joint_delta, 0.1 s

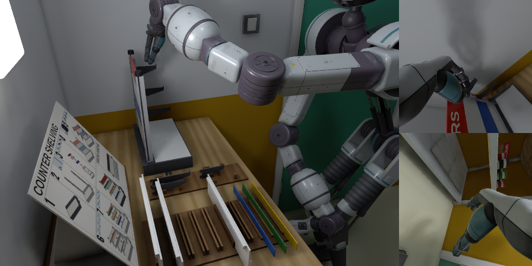R joints 50 0 -123 67 9 -109 109, 234 -2 364, -10 -67 -73, 98 -18 3, 119, tips 21 -14 152, 30 130 154, 6 130 154. L joints 114 8 -66 71 82 -66 -29, 847 -225 1210, 33 -5 -94, -11 99 -10, 2, tips 22 -49 151, 33 -72 153, 9 -71 153. Torso joints 454. Base. Camera 838 1021 1534, -13 -87 -48, -99 16 -3

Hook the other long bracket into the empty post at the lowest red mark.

R499500500498500501500500t500500500i500500500m500500500 L487551519542529478484498t501488496i499506498m499506497
